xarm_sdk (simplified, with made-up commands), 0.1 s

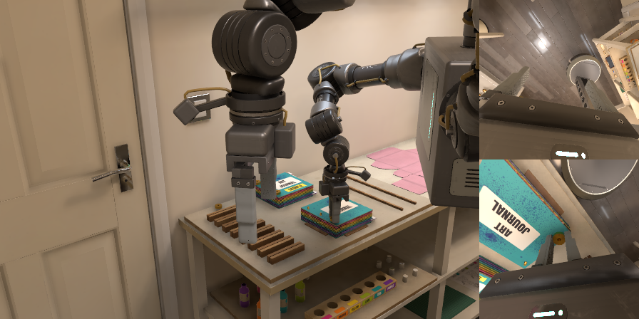R 332 -244 857, 0 0 -100, -36 93 0, 22. L 383 501 1247, 0 0 -100, 0 -100 0, 110. Base. Camera 258 1029 1521, 25 -90 -35, -97 -25 -4
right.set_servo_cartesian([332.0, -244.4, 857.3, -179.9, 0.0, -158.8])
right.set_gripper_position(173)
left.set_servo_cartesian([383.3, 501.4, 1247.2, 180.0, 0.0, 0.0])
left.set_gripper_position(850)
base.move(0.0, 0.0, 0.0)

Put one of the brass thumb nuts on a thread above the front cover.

right.set_servo_cartesian([332.2, -244.5, 855.3, -180.0, 0.0, -158.9])
right.set_gripper_position(289)
left.set_servo_cartesian([383.6, 501.3, 1247.1, 180.0, 0.0, 0.0])
base.move(-0.3, 0.0, 0.0)
